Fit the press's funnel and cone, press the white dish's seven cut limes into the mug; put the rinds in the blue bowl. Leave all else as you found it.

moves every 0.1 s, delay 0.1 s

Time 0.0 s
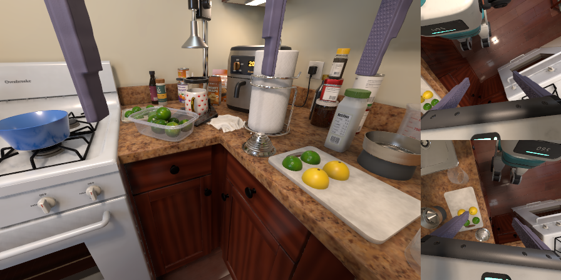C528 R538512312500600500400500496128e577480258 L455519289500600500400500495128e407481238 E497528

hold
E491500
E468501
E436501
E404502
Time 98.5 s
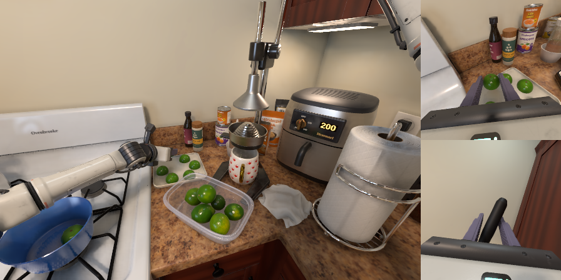C529 R549445405473469591596481522044e577518291 L458601407519549585598500479047e404566287 E500529

L531462482502517498500
L535465478502517499500
L537467476502517499500
L536470474502517499500
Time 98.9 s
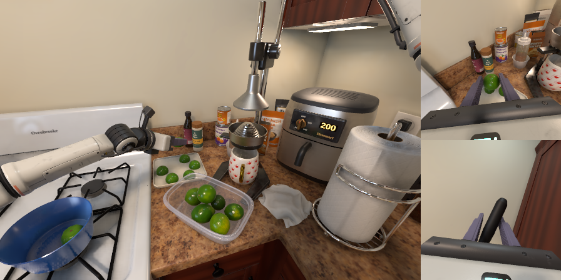C529 R548445405473469591596481522044e577518291 L472585398541546579589499455047e399557285 E500529

L536471472501516499500
L536470471501516498500e498486500
L537470471502516498500
L537471472502516499500
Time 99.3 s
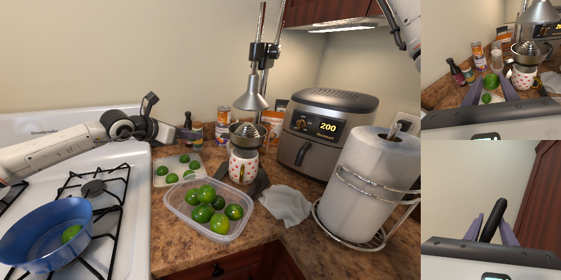C529 R548445405473469591596481522044e577519291 L487572386560543568576499434047e397552285 E500529

L538472475501516499500
L541472479501517499500
L544476486502517499500
L546482495502515499500
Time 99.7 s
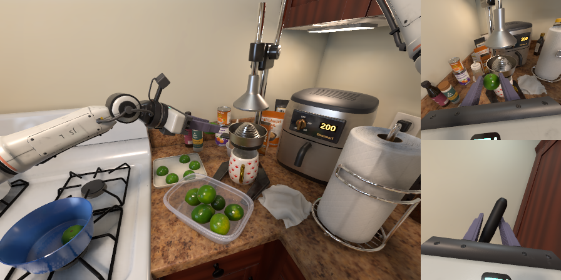C529 R549446405473469591596481522044e577519291 L505560375575540552557499418047e401549287 E500529

L544490505501511499500
L540497513
L535501516500501500500
L530502515
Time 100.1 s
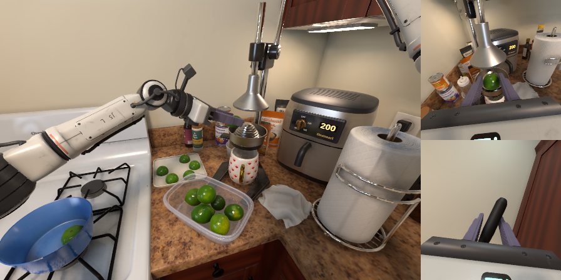C529 R549446405473469591596481522044e577519291 L524556378582539541545500411047e418549295 E500529

L525503514
L519503511
L512502507
L505501503
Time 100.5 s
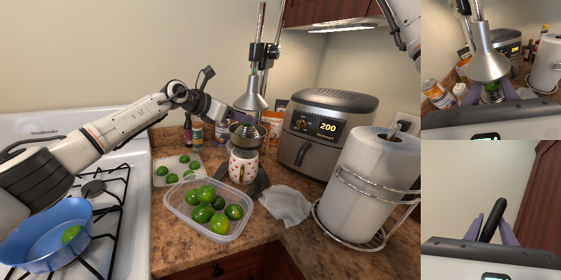C529 R549446405473469591596481522044e577519291 L534558383582540541545500411047e433548297 E500529

hold
hold
hold
hold
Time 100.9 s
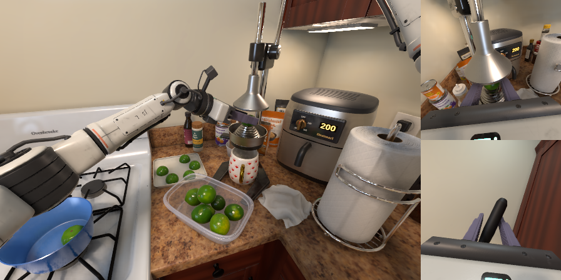C529 R548445405473469591596481522044e577519291 L535558384582539542545500411047e435548298 E500529

hold
hold
hold
hold
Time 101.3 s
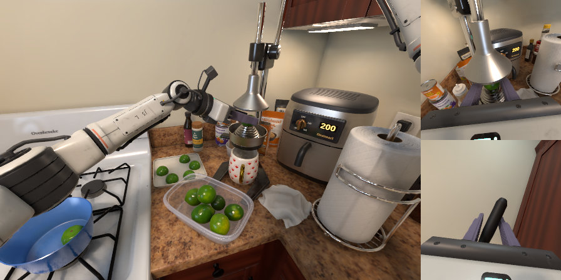C529 R548446405473469591596481522044e577519291 L535558384582539542546500411047e435548298 E500529

hold
hold
L500500500500500500517
hold
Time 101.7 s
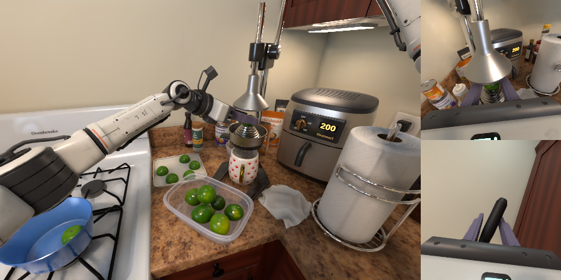C529 R549446405473469591596481522044e577519291 L535558384582539542546500411047e435548298 E500529

hold
hold
L495499498
L485497493
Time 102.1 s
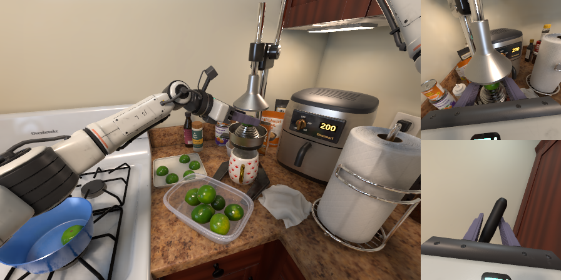C529 R549446405473469591596481522044e577519291 L534558384582539542545500411064e435548298 E500529

L475498488
L468499484
L467500483
L471501485500501500500
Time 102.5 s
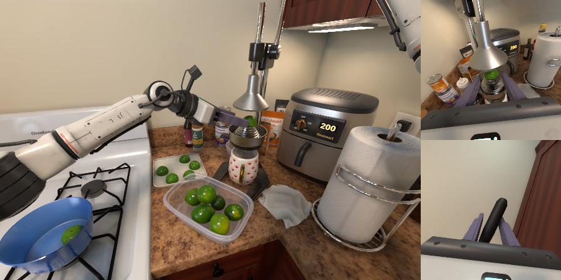C529 R548445405473469591596481522044e577519291 L523557378582539542546500411064e422549296 E500529

L479501489
L491501495
hold
L501500500
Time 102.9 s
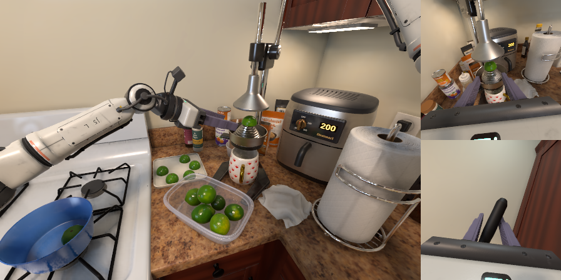C529 R549445405473469591596481522044e577519291 L516557374582539542545500411064e412551292 E500529

hold
hold
hold
L500500500
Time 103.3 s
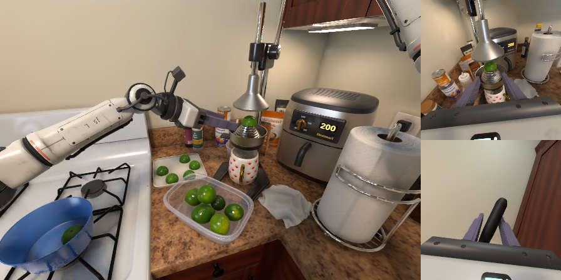C529 R549446405473469591596481522044e577519291 L516557374582539542545500411064e412551292 E500529

hold
hold
hold
hold
